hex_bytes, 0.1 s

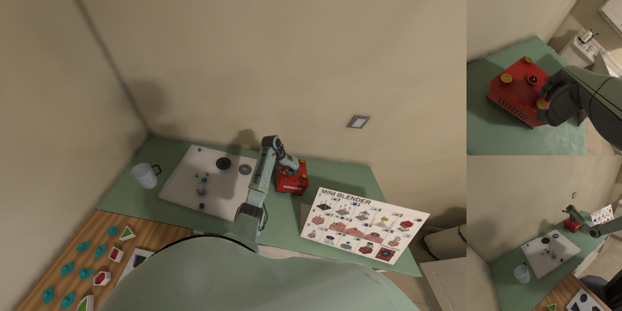R 297 737 515, 0 100 0, 99 0 -12, 30, tips 19 31 148, 31 81 150, 8 81 150, -14 49 79. Base. Head -29 49. Camera 893, 0 76 65, 100 0 0

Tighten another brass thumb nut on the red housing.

7FA8037F780A80265ABC2800800800800800800800800800800800800800800800800800
